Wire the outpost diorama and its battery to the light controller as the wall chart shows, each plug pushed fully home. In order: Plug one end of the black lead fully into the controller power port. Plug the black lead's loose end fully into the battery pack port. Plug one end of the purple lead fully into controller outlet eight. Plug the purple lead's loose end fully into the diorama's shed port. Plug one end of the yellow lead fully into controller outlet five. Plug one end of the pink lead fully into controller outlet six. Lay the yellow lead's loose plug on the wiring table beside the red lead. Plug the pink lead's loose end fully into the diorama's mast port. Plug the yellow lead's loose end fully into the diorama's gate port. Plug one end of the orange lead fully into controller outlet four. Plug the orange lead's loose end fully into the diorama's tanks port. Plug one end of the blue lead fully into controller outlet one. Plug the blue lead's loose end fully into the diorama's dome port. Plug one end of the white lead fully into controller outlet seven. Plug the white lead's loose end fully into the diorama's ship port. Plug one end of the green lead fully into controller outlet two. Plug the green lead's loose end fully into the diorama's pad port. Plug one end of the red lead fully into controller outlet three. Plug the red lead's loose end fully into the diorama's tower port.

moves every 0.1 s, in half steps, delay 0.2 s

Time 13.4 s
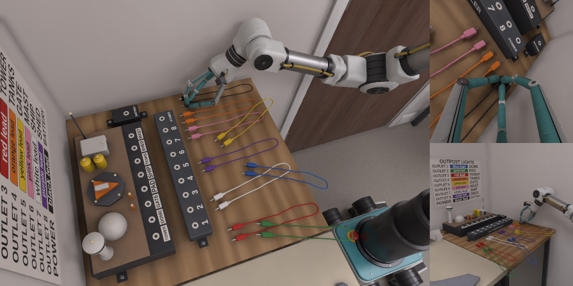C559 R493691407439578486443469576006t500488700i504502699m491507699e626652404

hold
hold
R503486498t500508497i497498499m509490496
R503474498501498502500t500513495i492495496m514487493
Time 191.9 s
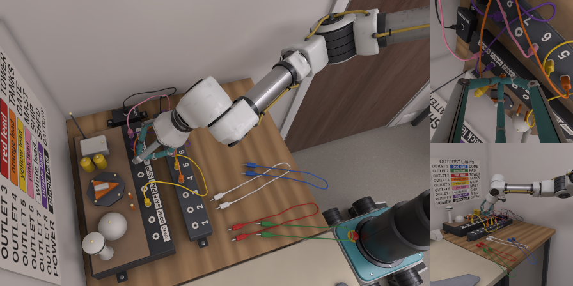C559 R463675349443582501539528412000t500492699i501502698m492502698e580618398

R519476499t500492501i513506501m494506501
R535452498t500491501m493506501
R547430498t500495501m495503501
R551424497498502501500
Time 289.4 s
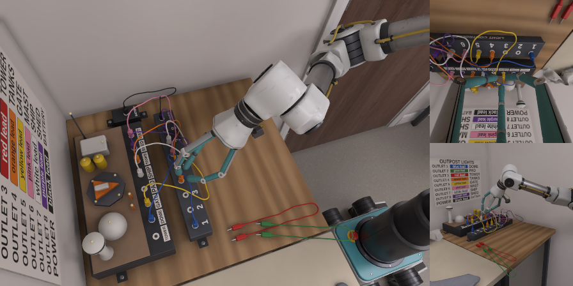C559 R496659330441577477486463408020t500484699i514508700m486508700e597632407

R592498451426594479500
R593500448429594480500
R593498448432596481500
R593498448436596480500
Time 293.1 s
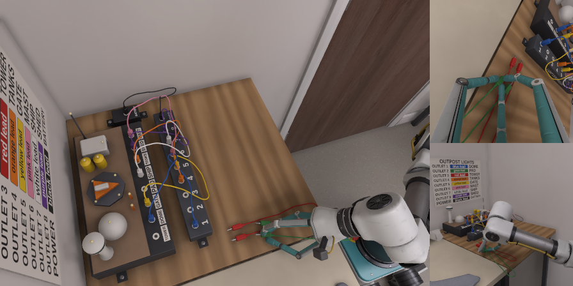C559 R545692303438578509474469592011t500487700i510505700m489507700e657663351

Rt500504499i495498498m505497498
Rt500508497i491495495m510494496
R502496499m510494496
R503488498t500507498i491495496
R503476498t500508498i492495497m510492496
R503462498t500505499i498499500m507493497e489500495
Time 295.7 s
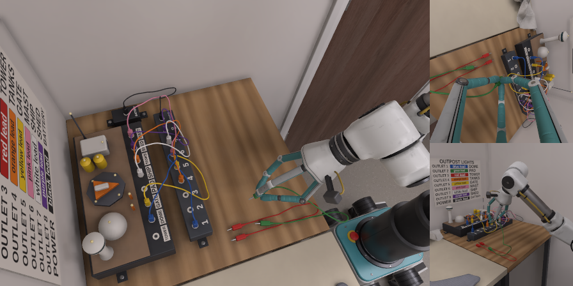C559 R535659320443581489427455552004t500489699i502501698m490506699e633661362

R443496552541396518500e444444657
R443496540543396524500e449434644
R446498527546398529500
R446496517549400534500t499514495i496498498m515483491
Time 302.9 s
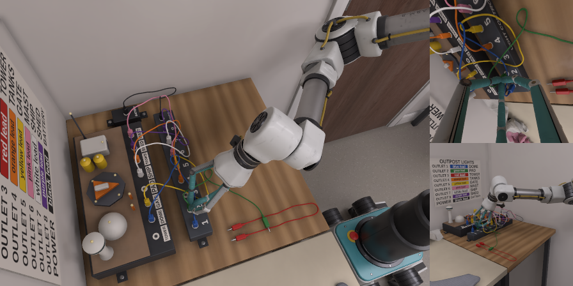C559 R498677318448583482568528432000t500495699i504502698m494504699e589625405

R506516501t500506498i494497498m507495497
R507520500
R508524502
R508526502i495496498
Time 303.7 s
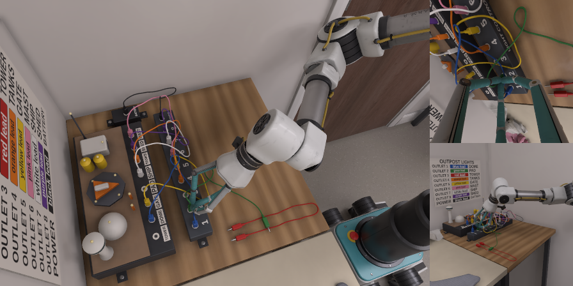C559 R499679318447582481567528432000t500494699i504503698m493503699e590627405

R504512499i495497498
R504500499t500503499i499499499m505499498
R509488503t500496500i505503501m498503500
R518472505t500491501i510505502m494505501
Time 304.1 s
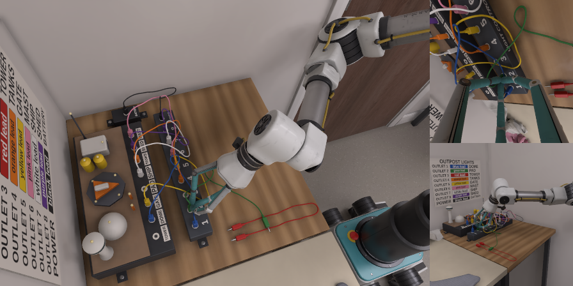C559 R499679318446582481567528432000t500494699i504502698m493503699e590627405

R531446511t500490501i509505501m492505501
R544426512i506503501m494503501
R551414512494506494500
R552412509486514486500
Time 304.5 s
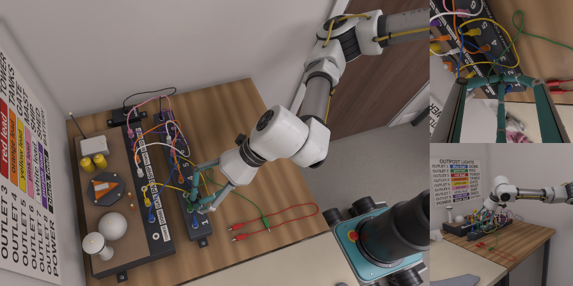C559 R501675319448583482568528432015t500486699i512507699m488507699e590625407

R556432501468534466500
R563458497450554447500
R569482492441570429500
R574492492441578419500
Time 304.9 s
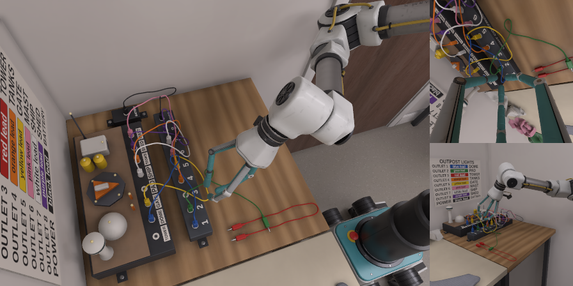C559 R509662321451585479565520427020t500483699i514508700m486508699e590622412

R575496491449580412500
R575502491455580407500
R575518491462580403500e531540489
R574540492470578400500e540548488
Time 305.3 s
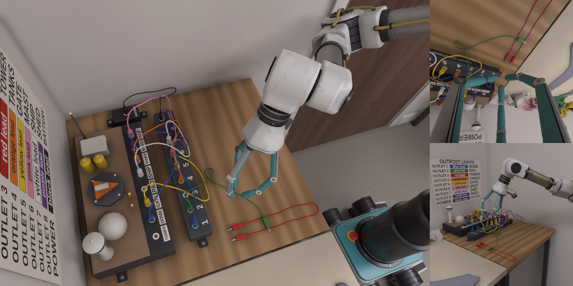C559 R525659319481590461516464408020t500483699i514508700m486508699e594626412

R567570492479566411500
R555592492488550424500
R536604496494530451500
R518602498498516475500
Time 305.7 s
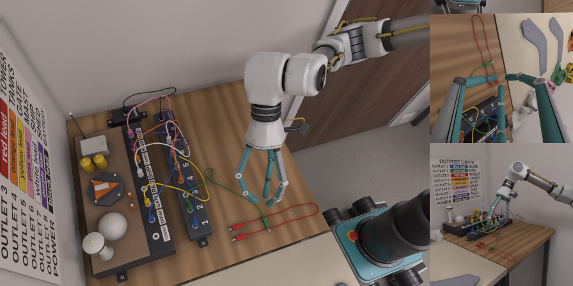C559 R540666316511583445449457425020t500483699i514508700m485508699e601634410

R509580499
R504552499
R503526498
hold
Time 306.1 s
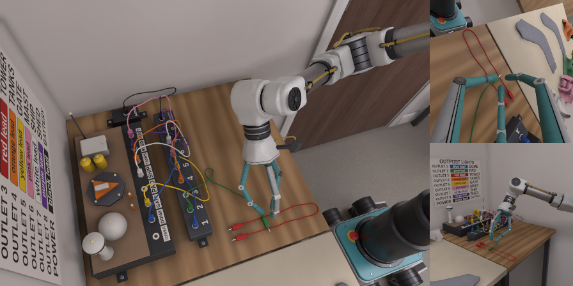C559 R545683315521577440431469435020t500483699i514508700m485508699e606640408

R502500499
hold
hold
R498508497501500502500
R494518492501502502500
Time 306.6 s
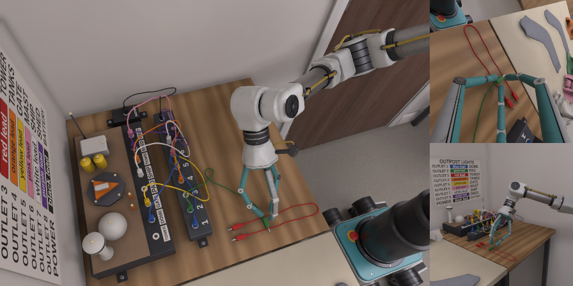C559 R545687315521577440431468435020t500483699i514508700m485508699e607640408

R497524485
R502522482
R507518486
R506510491
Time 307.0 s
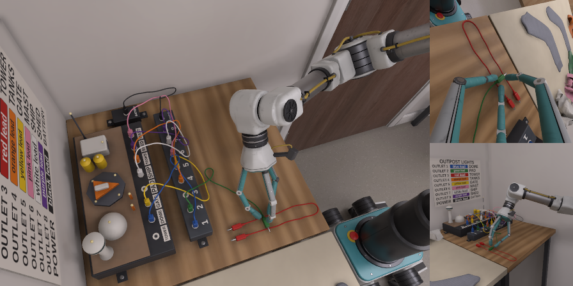C559 R544689314520578440430468436020t500483699i514508700m485508699e607641407

hold
hold
R502500496t500504500i495497500m504498500
hold
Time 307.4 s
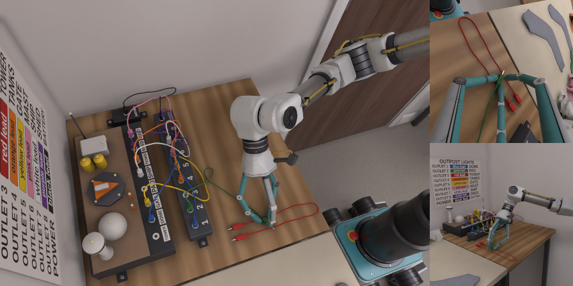C559 R545692312520578440430468436020t500484699i514508700m486508699e608642405

Rt500504500i495497500m504498500
Rt500499500i495497500m499500500
Ri495497500
Ri499500500
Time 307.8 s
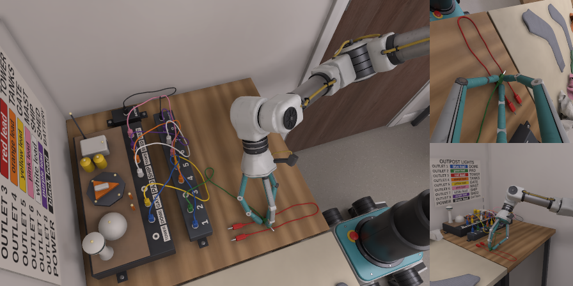C559 R544692312520578440430468436012t500487699i509505700m488508700e608642405

Rt500505499i494497497m506496498
Rt500508498i491495496m510494497
R502494499i491495496
R503488501t500507498m509494497
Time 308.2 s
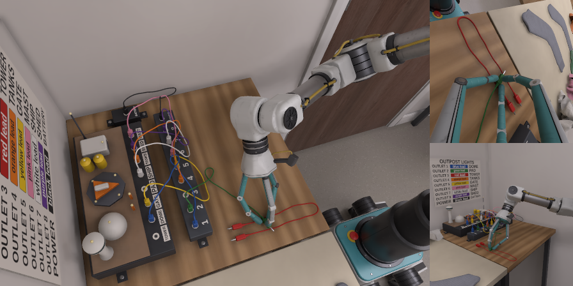C559 R545692312520578440430468436012t500486699i508504700m487508700e608642405

R502476499t500508497i491495496m509493496
R502462499t500506498i494497498m507494497
R502456499t500504499i499499500m505494498
R503460501t500504499i500500501
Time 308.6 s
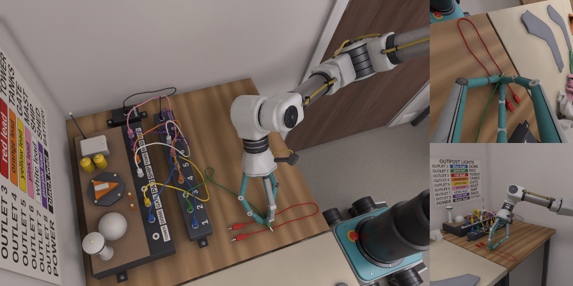C559 R545690312520578440430468436004t500488699i502501697m492508699e607642406

R504472499
R504484499
R503492498
hold
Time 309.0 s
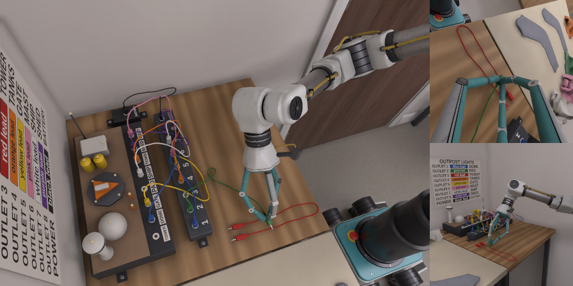C559 R545684312520578440430468436004t500488699i502501697m492508699e606640407

Rm504493497
hold
R501498504
R499498513
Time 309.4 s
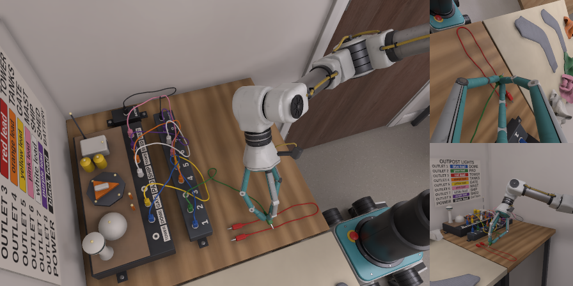C559 R545683312520578440430468436004t500488699i502501698m492507699e606640407

R494500528498500501500
R490502543497500499500
R488508554496502498500
R486516558
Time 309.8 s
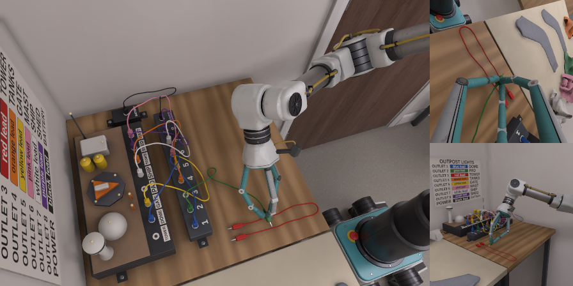C559 R544683314520578440430468436004t500488699i502501698m491507699e606640408

R487524552497502499500
R491528540
R494528528
R499522513500500500500
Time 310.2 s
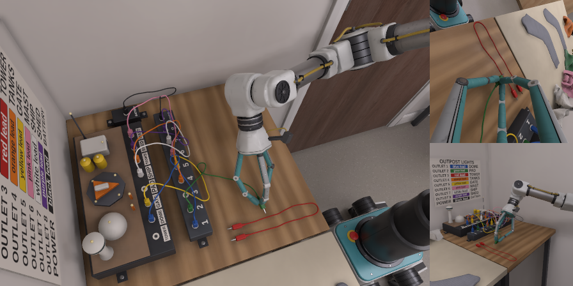C559 R541686324520576438430467437004t500488699i502501698m491507699e608638413

R499516503i499501500m504492498
R502510499
R502506499t500503499m502496499
Rt500501500i500499500m501501500
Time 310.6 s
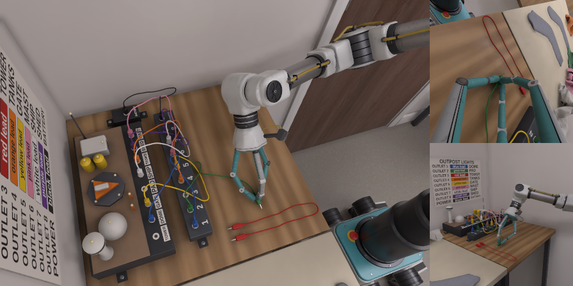C559 R540691328520576438429467437004t500488699i502501698m491507699e609638413

Rt500499500m500501500
Rt500498500i501500500m499501499
Rt500497500i502501500m498501499
Rt500497500i503501500m498501500
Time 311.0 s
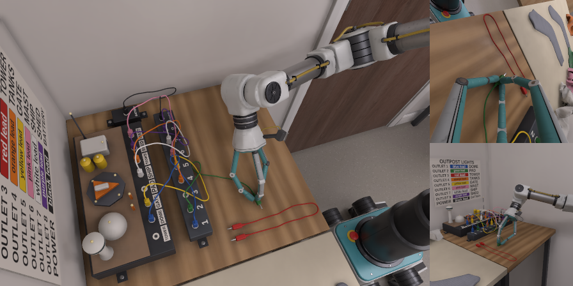C559 R540692328520576438429467437006t500487699i503502698m490508699e609638413

Ri503502500m498501500
R503498498t500501500i503501500m499500500
R503494498t500501500i501501500
R503492498
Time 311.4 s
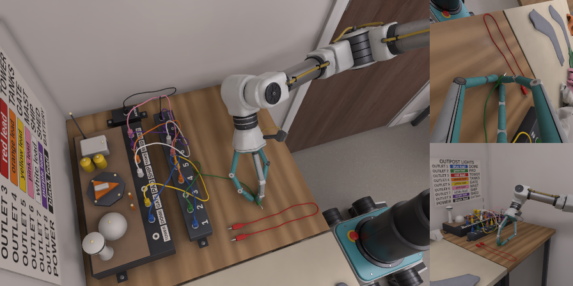C559 R540692328520576438429467437012t500484699i506503698m488509699e609638413

R502490499i505503501
Rt500499500i506504501m499500500
Ri506504501
Ri504502501m499499501
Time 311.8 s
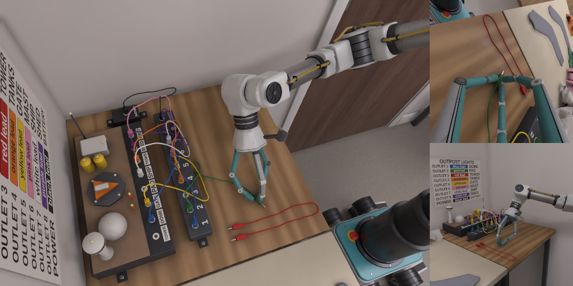C559 R540691328520576438429467437013t500485699i507504698m488509699e609638413

Rm499499501
hold
Rt500498500i502501500m498501500
R502496499501492502500m497501500
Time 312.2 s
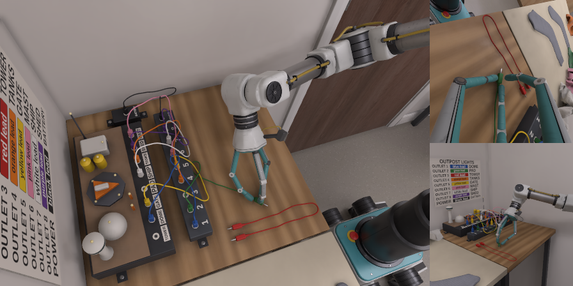C559 R540691328520576438429467437019t500484699i514508699m487508699e609638413

R502494496504482502500t500498500
R499492491505466504500m499500500
R498494489507452503500
R495496489504442502500
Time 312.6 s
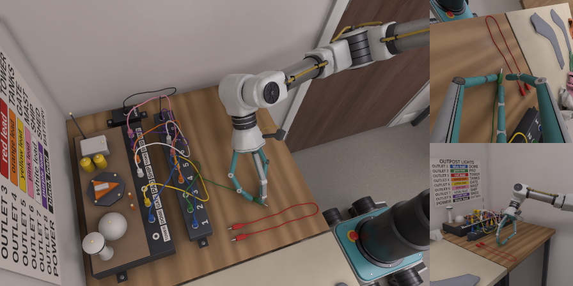C559 R540691328524577440434467432023t500482699i515509699m484509700e607637413

R497498488503438501500
R498498489502446499500
R499498491500460500500e446466459
R501498497500476500500e465472480
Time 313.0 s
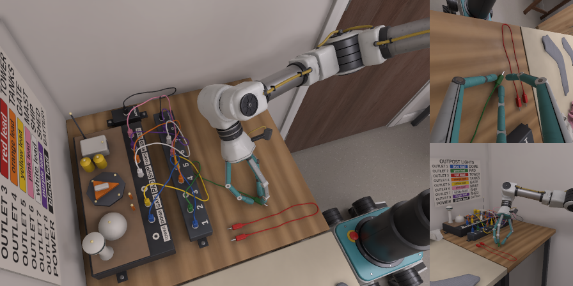C559 R540691327542578453462468413023t500482699i515509699m484509700e595633403

hold
R503498501
hold
hold
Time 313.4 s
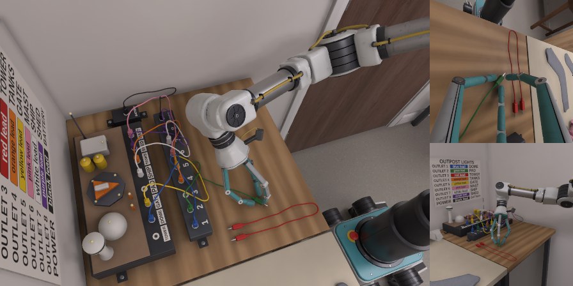C559 R541691327549578460475468409023t500482699i515509699m484509700e588629398

R503502498500498500500m501499500
R505506497t500504499i494497499m507496498
R506508494t500502500i499499500m502499500
R505504497501498502500t500503499i497498499m504498499
Rt500499501i502501501m498502501
R503500498
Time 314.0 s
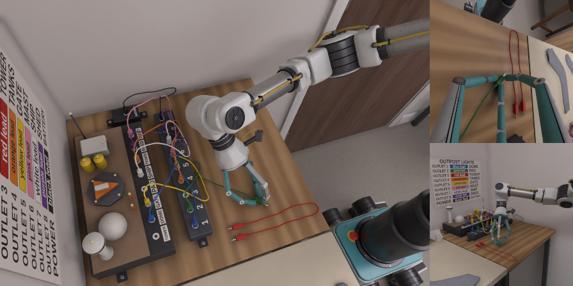C559 R541692326549577460476468408016t500484699i512507699m488507699e588629397

R503500498500500500500
Rt500503501i496498500m504497500
Rm504497500
Rt500504500i496498500
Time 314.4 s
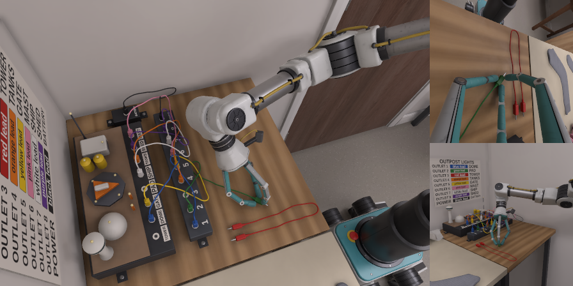C559 R541692326549578461477468408018t500485699i514508699m487508699e588629397

Rt500499500i496498500m499500500
Ri496498500
Ri496498500
Rt500502500i498499499m503497499
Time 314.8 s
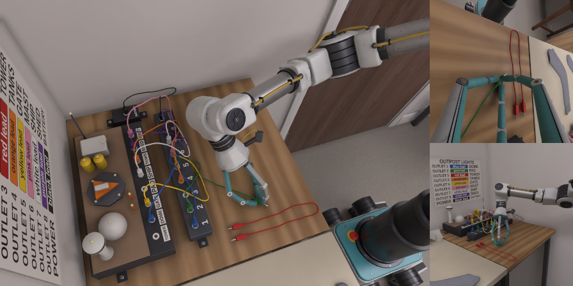C559 R541692326549578461477468408011t500488699i509505699m489508700e588629397

Rt500506498i492496497m509494497
R503496498t500507497i491495496m510494496
R503488498t500507497i490494496m509494496
R503476501t500507498i490494496m509493496e493488512
R503462501t500506498i495497498m507493497e487474521
R502456499t500505499i502501501m505493498e486470522
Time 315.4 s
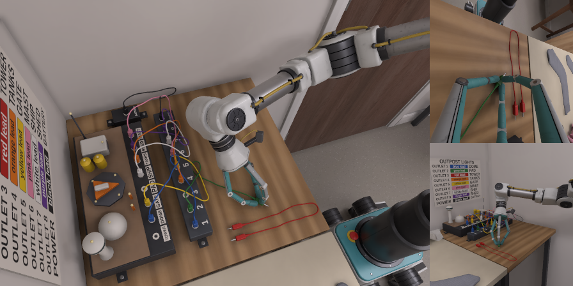C559 R541692326549578461477468408007t500489698i506503698m491507699e588629397

R503460498i503502502m505492498e488478515
R502472499m504492497
R503484501i497499499
R503492501t500504499i499499499m502494498
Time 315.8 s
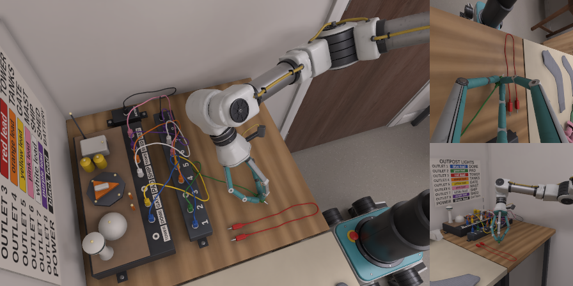C559 R541686326549578461477468408005t500489699i503501697m491508699e586625400

Rm502494499
Ri501501500m502494499
hold
R502490499t500505498i498499499m505493497
